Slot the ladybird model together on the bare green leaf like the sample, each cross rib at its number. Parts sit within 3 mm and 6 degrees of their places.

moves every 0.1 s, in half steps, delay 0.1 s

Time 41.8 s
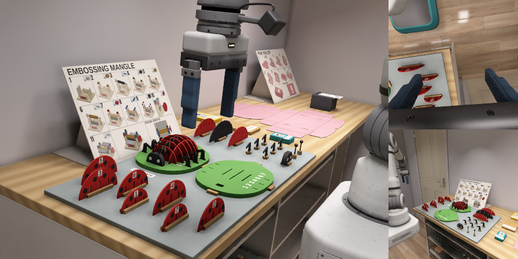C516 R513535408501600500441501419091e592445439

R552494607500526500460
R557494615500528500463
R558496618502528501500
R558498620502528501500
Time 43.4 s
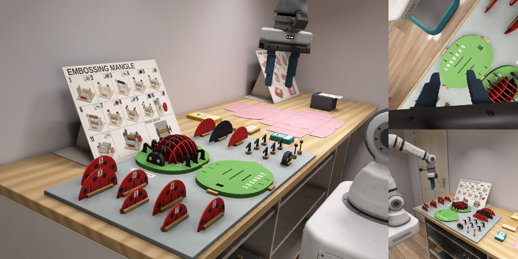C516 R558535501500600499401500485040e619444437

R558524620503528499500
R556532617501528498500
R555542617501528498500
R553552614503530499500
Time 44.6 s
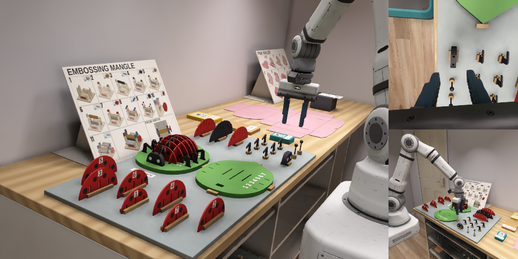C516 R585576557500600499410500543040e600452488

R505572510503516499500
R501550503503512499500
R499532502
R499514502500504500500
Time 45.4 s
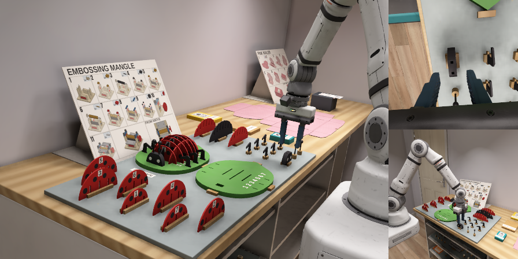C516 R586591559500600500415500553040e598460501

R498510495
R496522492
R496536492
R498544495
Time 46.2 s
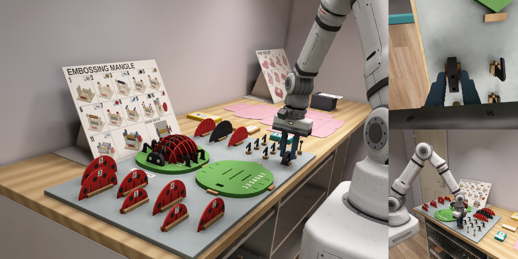C516 R585600557500600500415501553017e596464506

hold
R502502501
hold
hold
R502490501
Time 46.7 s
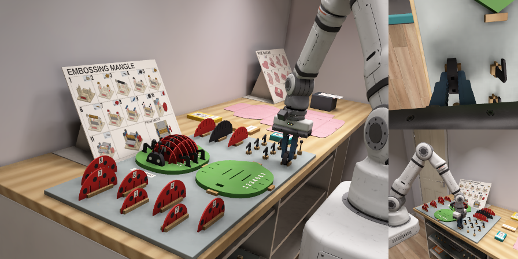C516 R585601557500600500415500553013e596464507

R500478500500498500500
R495466492500492500500
R484464481500482500500
R465470463500470500500
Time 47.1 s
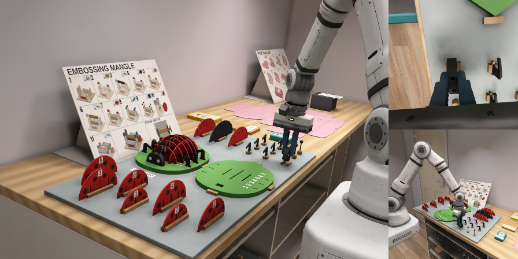C516 R585596556500600500413500550013e596462504

R448478446500458500500
R435484433500448500500
R429490427500444500500
R428494424499444502500
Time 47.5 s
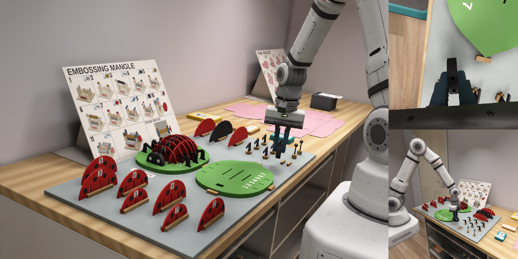C516 R574592545500600500402500521013e593457496

R428496424499444502500
R429496427500444500500
R427498426500444500500
R428500424497444501500
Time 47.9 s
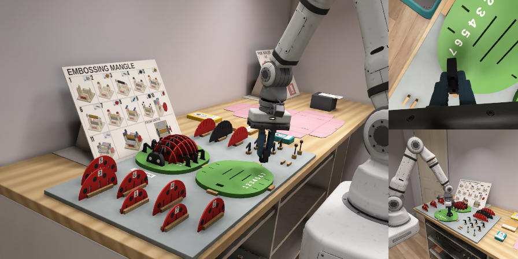C516 R559591530500600501402501481013e586454487

R428500424497444501500
R428502424499444502500
R427502426500444500500
R431504427500446500500
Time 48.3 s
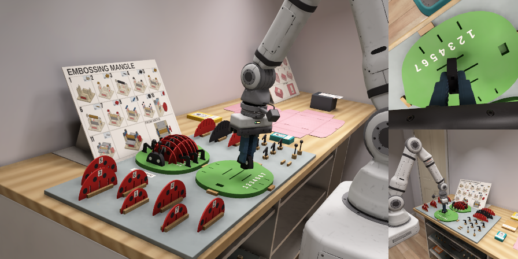C516 R545591514500600500417500445013e580453479

R437504434497450501500
R446506444497458501500
R459506457499466502500
R471508470500476500500
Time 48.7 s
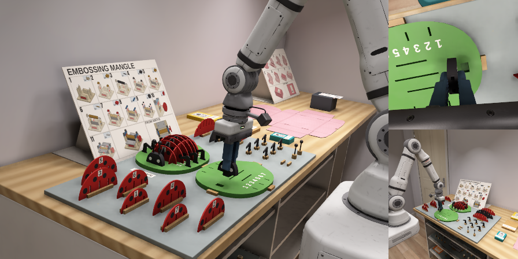C516 R533592501500600500439500420013e573454474

R481508482500486500500
R490506492500494500500
hold
hold
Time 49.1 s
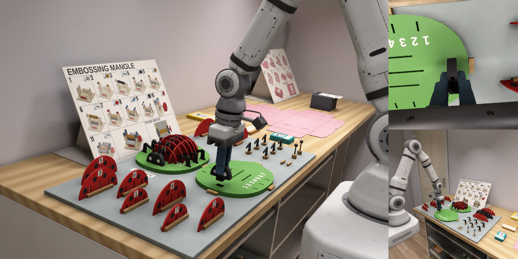C516 R529594498500600500447500415013e570455472

hold
hold
R501502503
R501506503
R501510503
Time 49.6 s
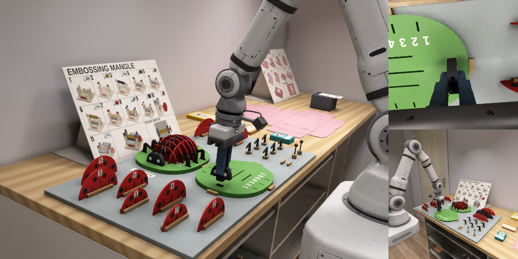C516 R530594498500600500447500415013e569455472

R501510503
R501508503498500499500
R501508503
R499508502
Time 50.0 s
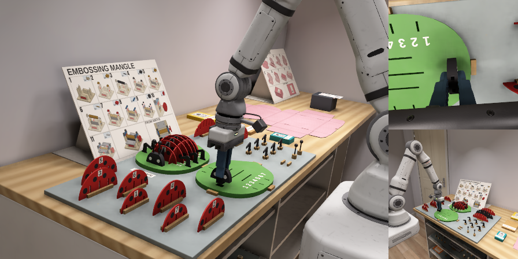C516 R530596499500600499447499415013e568456474

R500508500
R500508500
R502508501
R500510500
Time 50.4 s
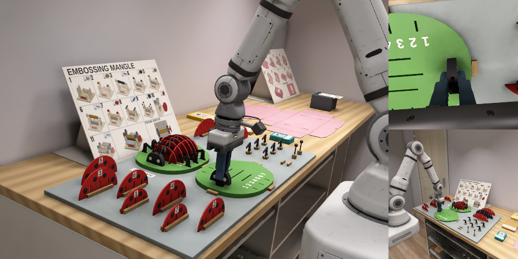C516 R530598499500600499447499415013e567457475

R500510500
R500512500
R500510500
hold
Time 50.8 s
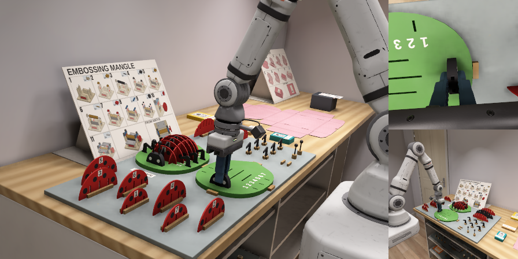C516 R530600499500600499447499415013e565458476

R500504500501502498500
hold
hold
R500502500498500499511
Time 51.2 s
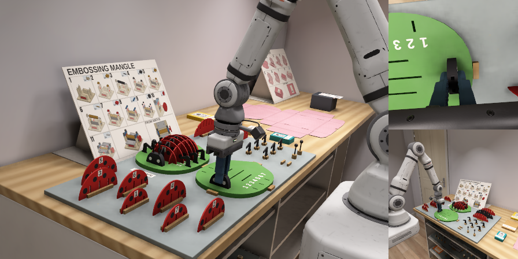C516 R530600499500600500446500416013e565458476

R500500500
hold
hold
hold
hold
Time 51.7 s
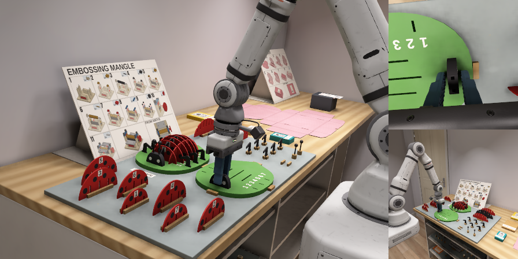C516 R530600499501600499446500416024e565458476

R501486498
R502472501
R505458504
R512454513
R529460532
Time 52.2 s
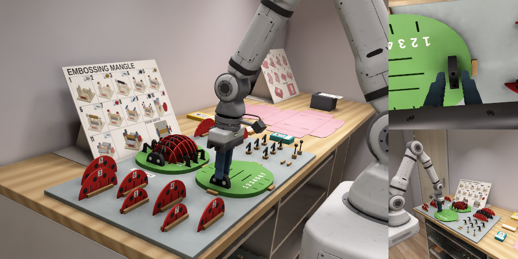C516 R530595499501600499446500416024e568456474

R547470552500500500514
R568480575
R581486590
R589492599
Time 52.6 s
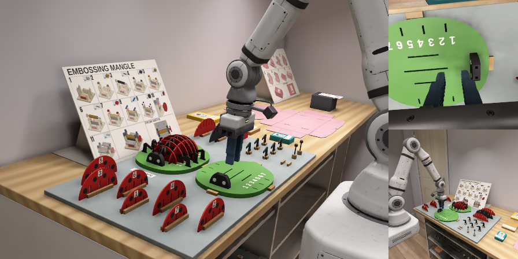C516 R539589509500600499447499415027e577453475

R590494602
R592496603
R592498603
R592500601
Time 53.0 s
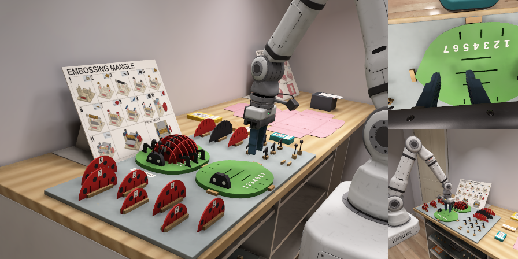C516 R556587529500600498447499416038e586453484

R592502603
R592502603
R590504602
R584504595
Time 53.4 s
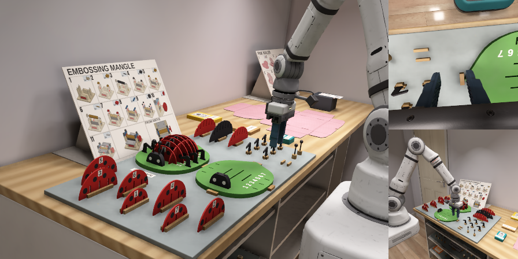C516 R575587550500600498446498416038e593457494

R577504586
R564506573
R551508558
R534508540
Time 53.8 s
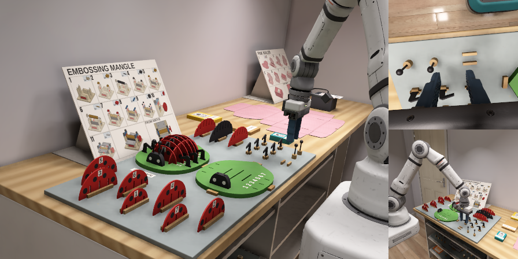C516 R590588567500600498447498415038e600462505

R521508525
R511504511
R503502503
R500500500
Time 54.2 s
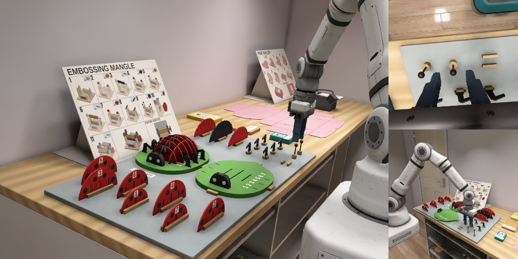C516 R596590573500600499447499416038e603465509

hold
R500502500501500498490
R498508499
R496516500500500500500
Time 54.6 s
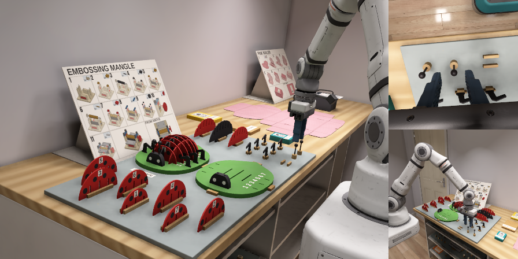C516 R596590573501600499447500415031e602465509

R497524501
R499528502
R500524500
R498516499500500500472
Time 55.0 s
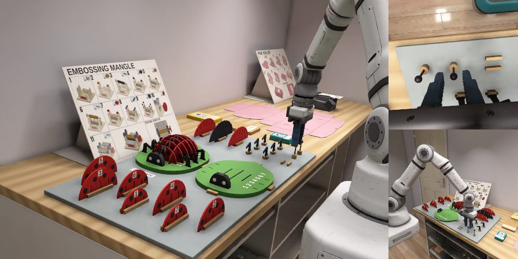C516 R595595573501600499447499415028e602467511

R500508500
R500504500
hold
hold
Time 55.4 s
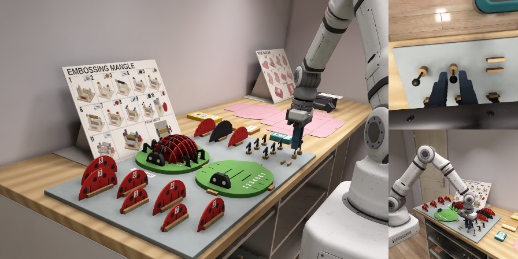C516 R595597573501600499447499415012e602468513

hold
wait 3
R500488500
R501474498
R497458497
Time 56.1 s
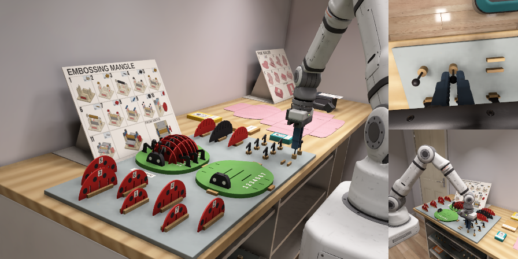C516 R595596573501600499447499415010e602468512

R491450490
R474452473
R454460451
R431470427
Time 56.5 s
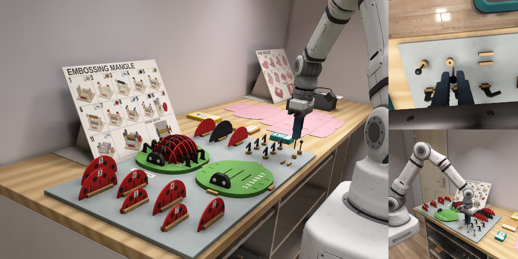C516 R593587571501600499446500416010e601463506

R415478413
R410488404
R408492404
R407496401
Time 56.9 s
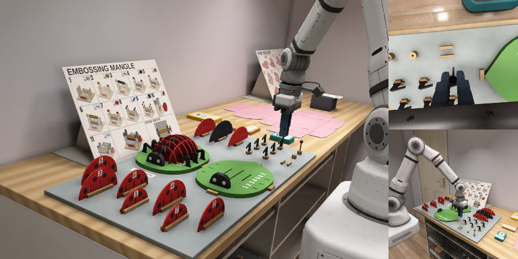C516 R577582555501600500447500416010e595456494

R405498400
R404500402
R406500403
R406500403
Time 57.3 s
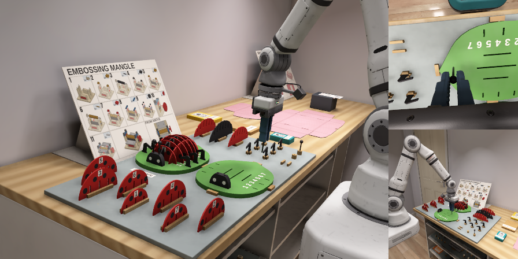C516 R559582534501600500447500415010e588452482

R406502403
R412504409
R423506420
R438506436
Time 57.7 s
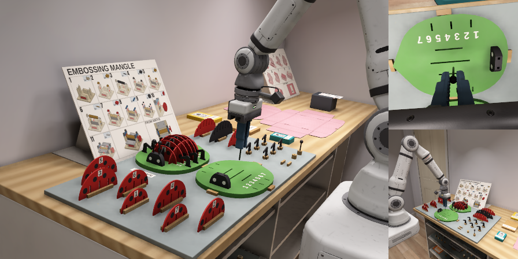C516 R540582515502600500447501415010e581451474

R451506449
R466508466
R478508479
R491506490
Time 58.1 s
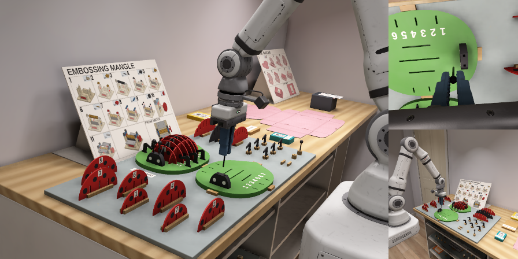C516 R530583504501600500447500415010e576452470

R497502497
hold
hold
R498500499
R495500496
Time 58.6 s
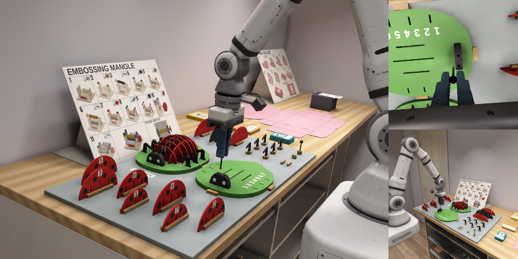C516 R529584503501600499447500415010e575452470

R495502492
R495502490
R495502492501500498500
R496502494
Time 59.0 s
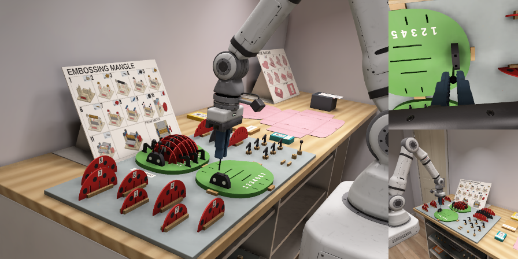C516 R528584502501600499447500415010e575452470

R497504497
R499506497
R501506498
R501508498
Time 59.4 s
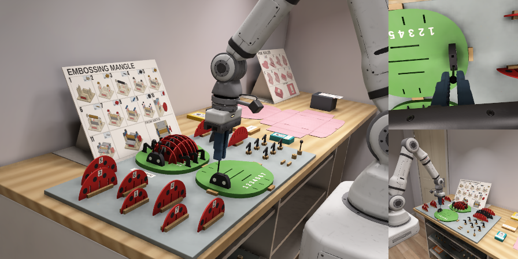C516 R527585501502600500447501415010e573453470

R500508500
R500510500
R500510500
R500512500
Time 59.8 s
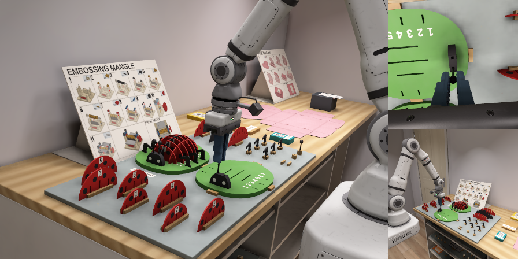C516 R527587501502600500447501415010e572453471

R500512500
R500512500
R500508500
hold
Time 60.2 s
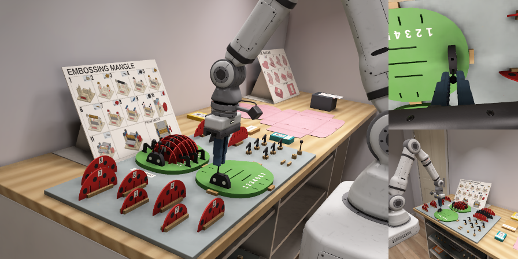C516 R527589501502600500447501415010e571454471

R500500500
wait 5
R500500500500500500512
hold
hold
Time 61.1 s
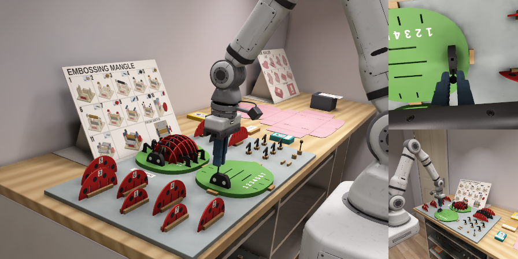C516 R527589501502600500447501415010e571454472

hold
hold
hold
R500486500
R502472501
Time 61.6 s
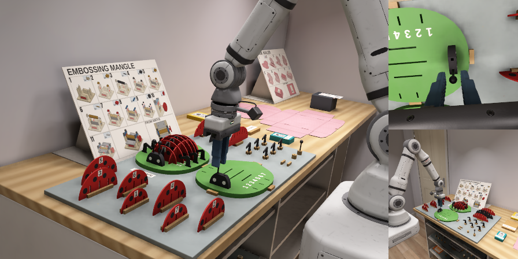C516 R527589501502600500447501415022e571454472

R508462507
R519462518
R536468541
R556478562
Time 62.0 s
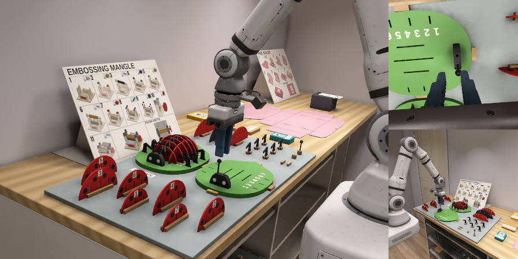C516 R530582503502600500447501415022e576451469

R574486583
R585492594500500500516
R591494600
R592496601
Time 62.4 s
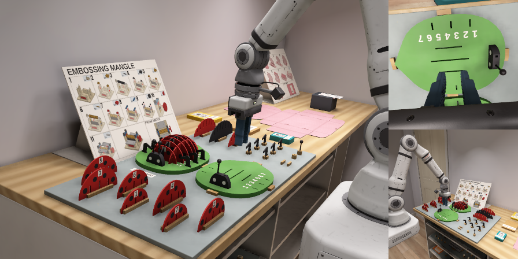C516 R544579520501600499447500415025e583450474

R592496603
R592498603
R594500603
R594502602
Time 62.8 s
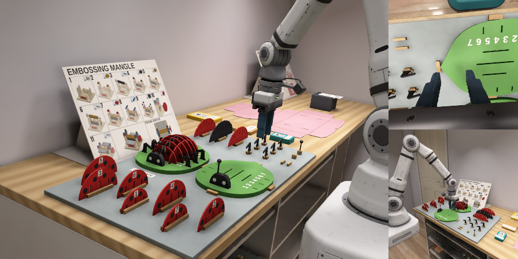C516 R563578540501600499447499415038e590452482

R592504603
R592506603
R592510603
R591514600
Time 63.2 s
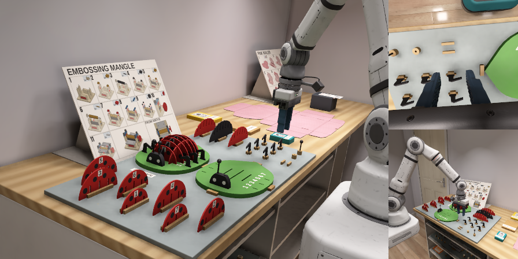C516 R581579561501600499447499415038e596456494

R585520594
R575524584
R560532567
R545536551
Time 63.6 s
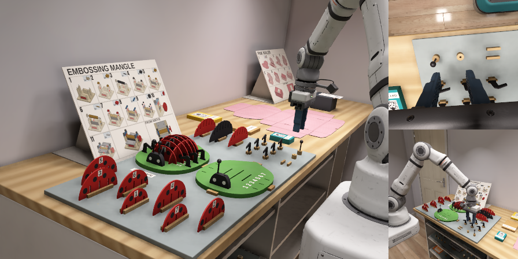C516 R598583579501600499447499415038e603464507

R525534531502500501500
R511526515
R503514503
hold
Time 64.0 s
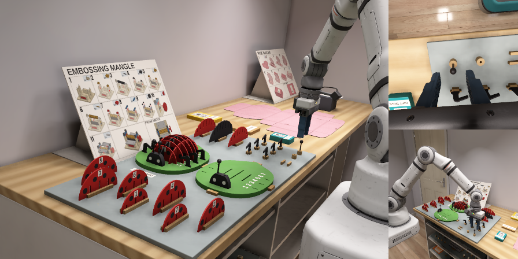C516 R603590585500600499447499415038e606470515

hold
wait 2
R500508500500500500490
R500516500
R500526500
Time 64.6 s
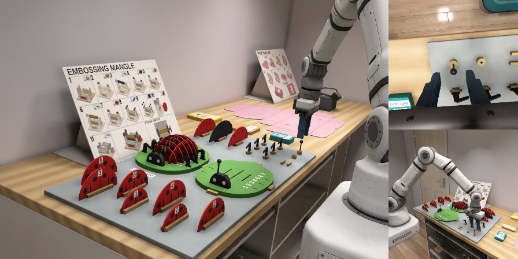C516 R602590585500600500447500415038e606470515

R500528500
R500526500
R500518500500500500472
hold
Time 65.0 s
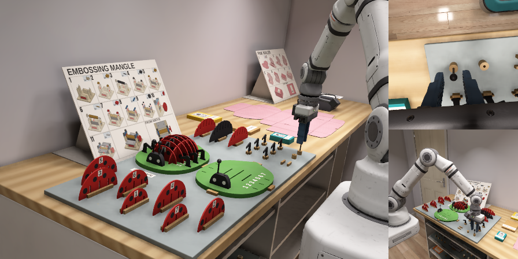C516 R602596585500600499447500415028e606473518

R501504498
hold
hold
R500490500
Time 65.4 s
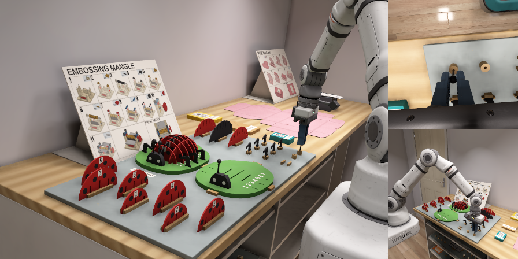C516 R603597585500600500447500415010e606473518

R498476499
R497458497
R493448489
R478450473
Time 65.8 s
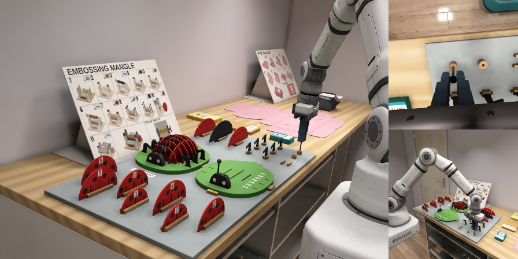C516 R602592585500600500447500415010e606471516

R459460450
R437472427
R423478409
R416484398
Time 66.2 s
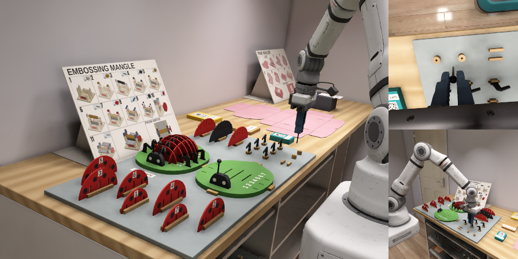C516 R595584576501600500447500415010e602463507

R415490396
R415494396
R413496397
R413498397
